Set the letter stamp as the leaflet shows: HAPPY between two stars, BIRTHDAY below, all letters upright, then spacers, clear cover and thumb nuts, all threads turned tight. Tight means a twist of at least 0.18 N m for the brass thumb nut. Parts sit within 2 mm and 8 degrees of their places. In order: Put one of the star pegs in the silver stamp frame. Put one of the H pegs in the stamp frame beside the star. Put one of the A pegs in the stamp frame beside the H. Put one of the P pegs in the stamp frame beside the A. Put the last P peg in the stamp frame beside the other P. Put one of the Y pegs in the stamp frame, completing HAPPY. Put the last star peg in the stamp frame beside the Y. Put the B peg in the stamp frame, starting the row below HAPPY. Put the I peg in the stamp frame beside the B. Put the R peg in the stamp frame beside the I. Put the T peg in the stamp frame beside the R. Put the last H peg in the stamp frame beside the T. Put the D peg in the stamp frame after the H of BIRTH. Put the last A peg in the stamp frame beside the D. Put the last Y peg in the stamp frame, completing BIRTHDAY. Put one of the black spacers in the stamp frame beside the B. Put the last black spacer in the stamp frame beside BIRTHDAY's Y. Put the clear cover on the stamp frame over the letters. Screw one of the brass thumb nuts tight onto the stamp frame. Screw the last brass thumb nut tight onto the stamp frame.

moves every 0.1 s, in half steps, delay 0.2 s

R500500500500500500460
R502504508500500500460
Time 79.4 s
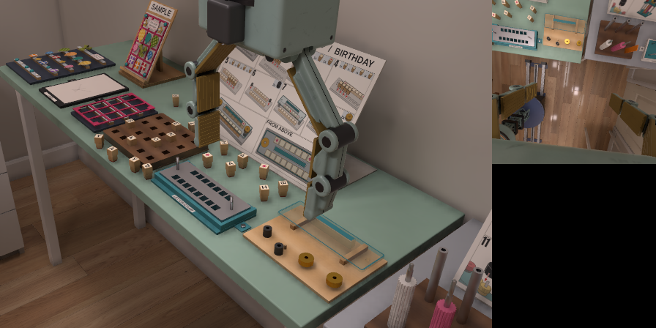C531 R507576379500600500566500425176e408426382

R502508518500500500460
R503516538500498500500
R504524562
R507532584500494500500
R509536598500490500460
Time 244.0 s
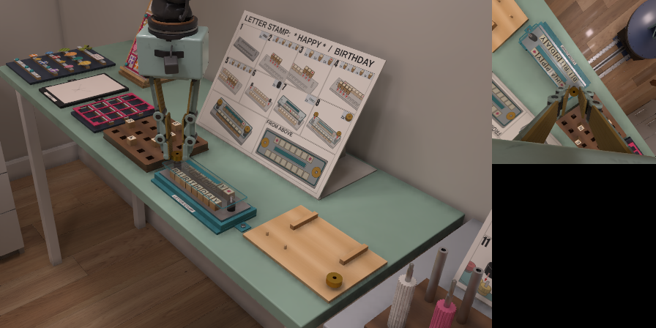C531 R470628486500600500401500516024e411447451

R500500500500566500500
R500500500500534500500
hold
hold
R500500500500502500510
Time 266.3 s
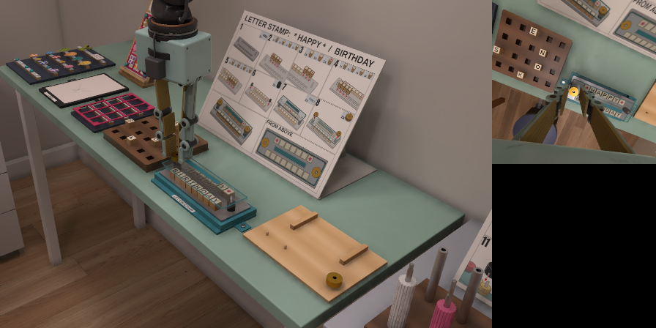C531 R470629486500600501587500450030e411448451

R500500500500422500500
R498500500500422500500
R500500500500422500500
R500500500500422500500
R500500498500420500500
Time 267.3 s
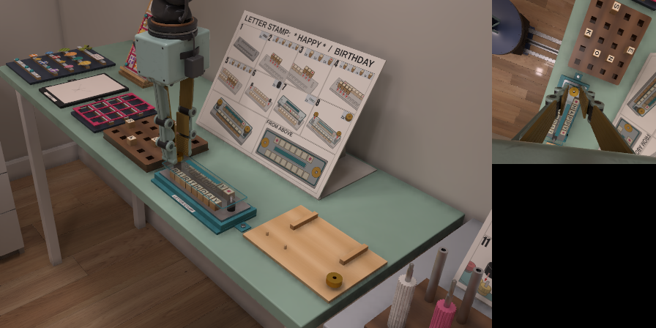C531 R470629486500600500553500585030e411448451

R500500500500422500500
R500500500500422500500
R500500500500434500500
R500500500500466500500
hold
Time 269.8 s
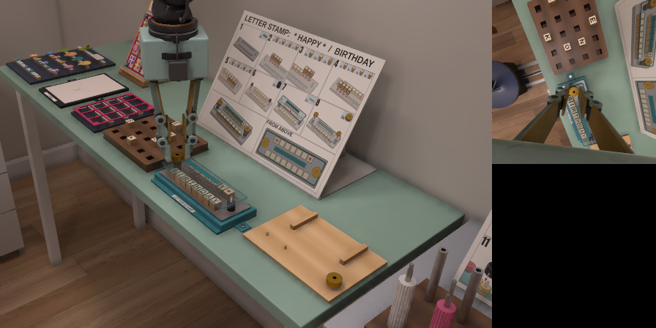C531 R470629486500600500599500517024e411448452

R500500500500578500500
R500500500500578500500
R500500500500578500500
R500500498500578500500
R500500498500580500500
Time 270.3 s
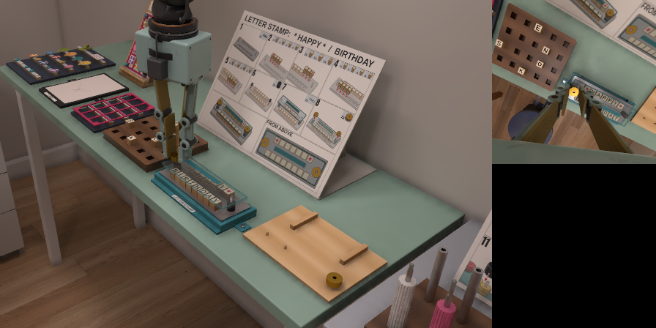C531 R470629486500600500583500444024e411448451

R500500500500580500500
R500500500500578500500
R500500500500578500500
R500500498500578500500
R500500498500578500500
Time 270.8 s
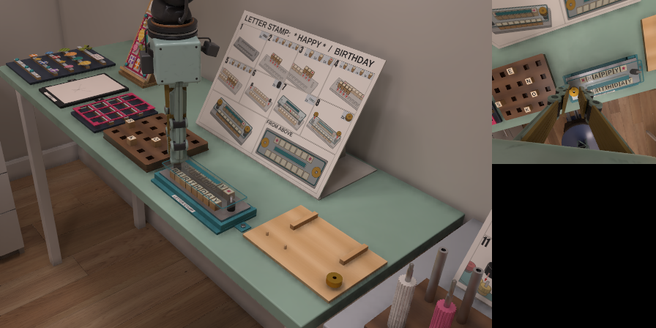C531 R470629486500600501528500404024e411448451

R500500500500578500500
R500500500500578500500
R500500498500578502500
R500500498500578502500
R500500498500578500500
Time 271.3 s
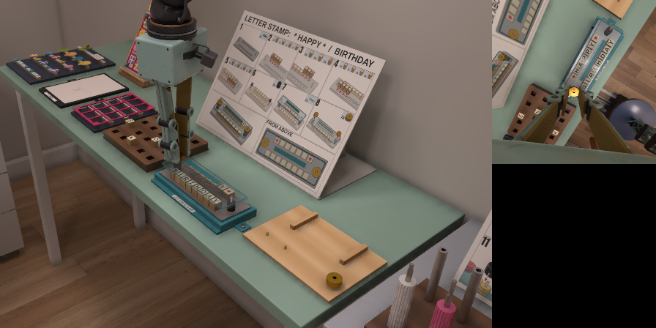C531 R470629486501600500447501415024e411448451

R500500500498578500500
R500500500498578500500
R498500500500580500500
R498500498502580500500
R500500498500578500500
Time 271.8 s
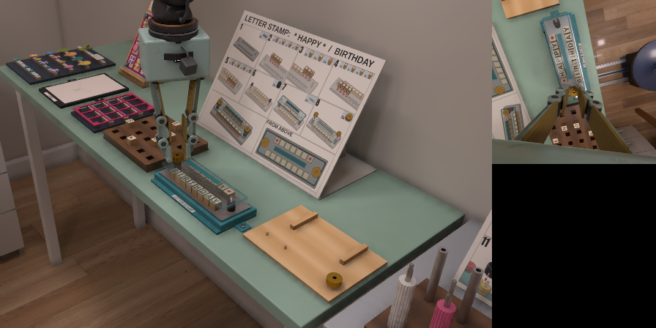C531 R470629486500600500403500475024e411448452

R500500500500578500500
R498500500498578500500
R498500500500578500500
R498500500502572500500
R500500500502542500500
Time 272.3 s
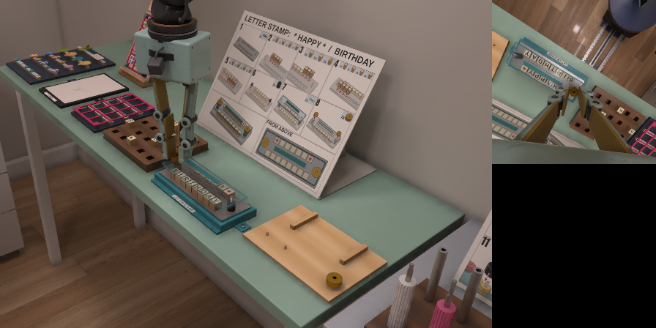C531 R470629486500600500413500549024e411448452

hold
R500500500498500502500
hold
hold
R500500500502500500510
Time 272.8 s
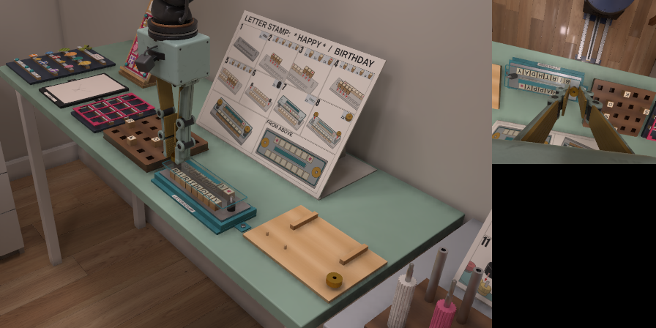C531 R470629486500600500429500570024e411448452

R500500500500500500506
hold
hold
R500500500500492500500
R500500500500462500500
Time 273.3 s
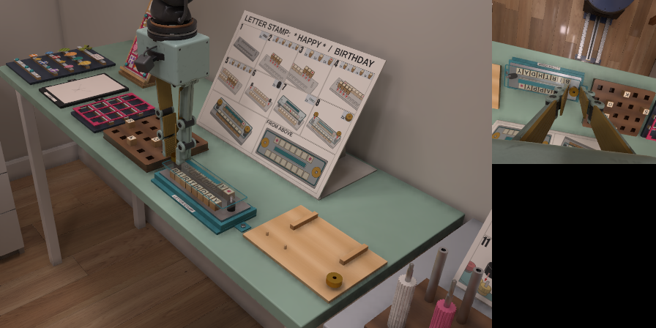C531 R469629486500600500429500570030e411448451

R500500500500434500500
R500500500500422500500
R500500500500420500500
R500500500500420500500
R500500500500420500500
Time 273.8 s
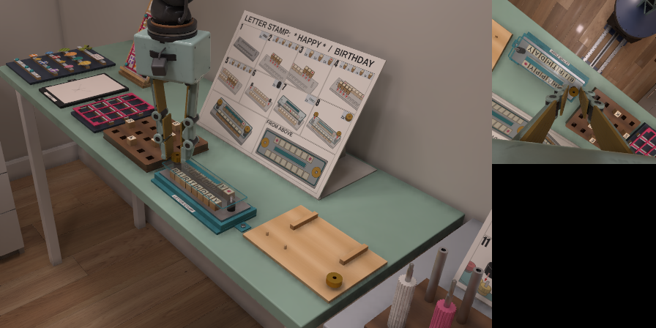C531 R469629486500600500404500527030e411448451

R500500500500420500500
R500500500500422500500
R500500500500422500500
R502500500500420500500
R502500500500420500500
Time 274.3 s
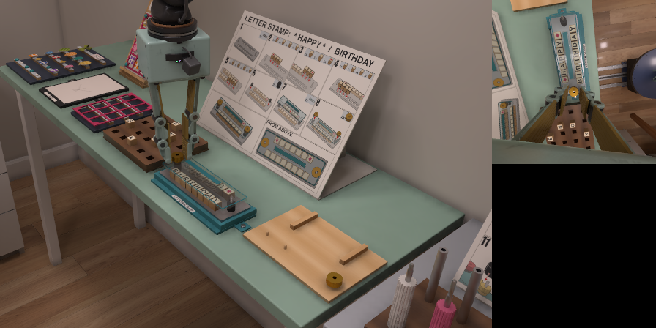C531 R469629486500600500409500459030e411448451

R500500500500422500500
R500500500500422500500
R500500500500420500500
R500500500500420500500
R500500500500422500500
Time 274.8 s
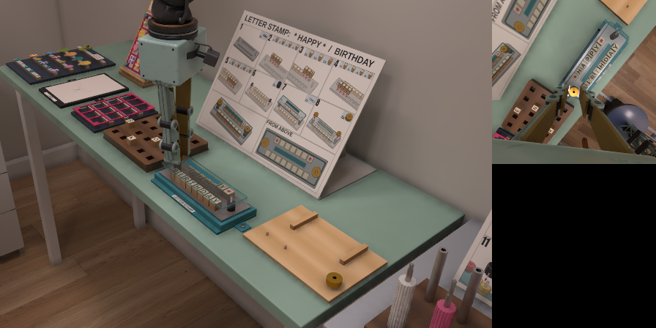C531 R470629486500600500471500404030e411448451

R500500500500422500500
R500500500500420500500
R500500500500420500500
R500500500500422500500
R500500500500422500500
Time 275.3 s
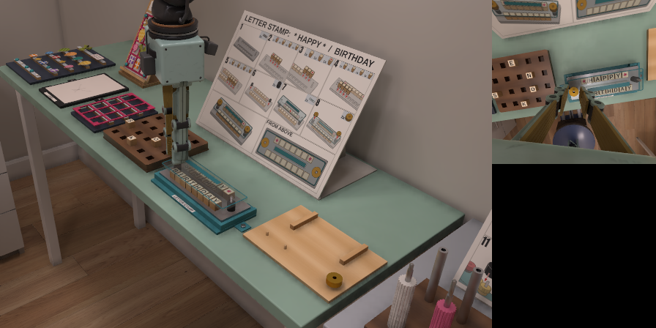C531 R470629486500600500547500412030e411448451

R498500500500420500500
R498500500500420500500
R500500500500420500500
R500500500500426500500
R500500500500452500500
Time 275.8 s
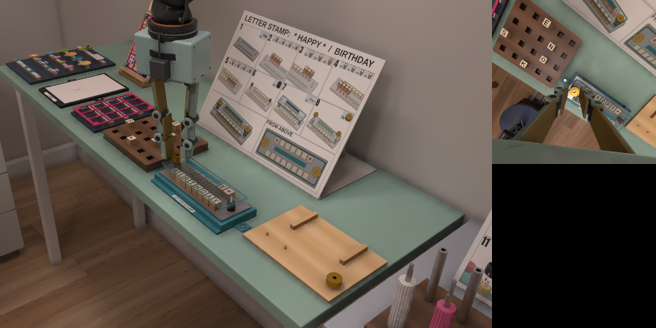C531 R469629486500600500593500462030e411448451

hold
hold
hold
R500500500500500500487
hold
hold
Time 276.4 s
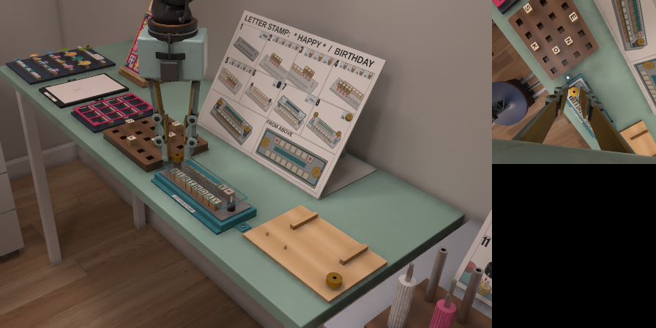C531 R470629486500600500600500498030e411448452

hold
hold
hold
R500500500500516500500
R500500500500548500490
R500500500500572500500
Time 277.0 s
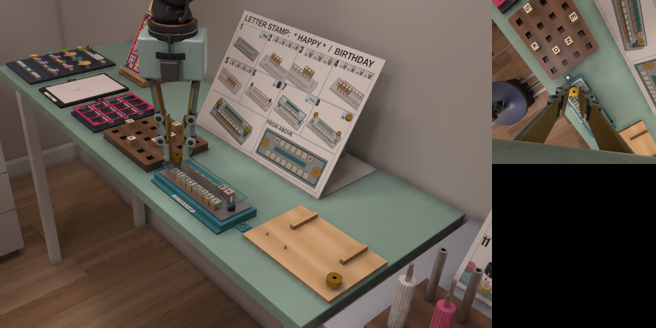C531 R470629486500600500600500498024e411448452

R500500500500578500500
R500500500500578500500
R500500500500578500500
R500500500500578500500
R500500500500578500500
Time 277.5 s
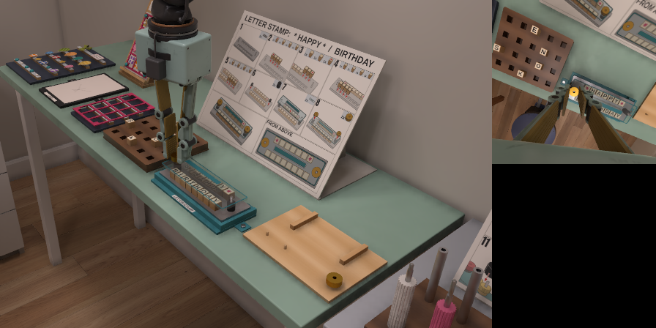C531 R470629486500600500580500440023e411448452

R500500500500578500500
R500500500500578500500
R500500500500578500500
R500500500500578500500
R500500498500578500500
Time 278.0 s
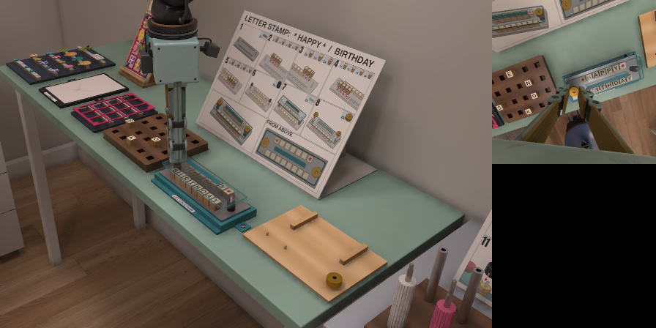C531 R470629486500600500523500403023e411448451

R500500498500578500500
R500500498500576500500
R500500500500576500500
R500500498500578500500
R500500498500558500500
